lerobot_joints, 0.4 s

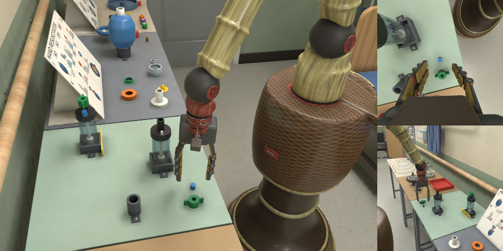R joints 1 10 41 97 0 30 130, 532 -8 75, 2 0 -100, -76 65 -2, 67. Torso joints 187. Camera 976 507 759, -50 -62 -61, -79 61 4
{"j1.pos": 1.0, "j2.pos": 10.1, "j3.pos": 41.0, "j4.pos": 97.5, "j5.pos": -0.3, "j6.pos": 29.7, "j7.pos": 129.5, "grip.pos": 51, "t1.pos": 187.5}

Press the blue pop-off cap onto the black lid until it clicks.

{"j1.pos": 1.1, "j2.pos": 12.4, "j3.pos": 41.7, "j4.pos": 96.3, "j5.pos": 0.1, "j6.pos": 29.0, "j7.pos": 128.5, "grip.pos": 51, "t1.pos": 187.5}
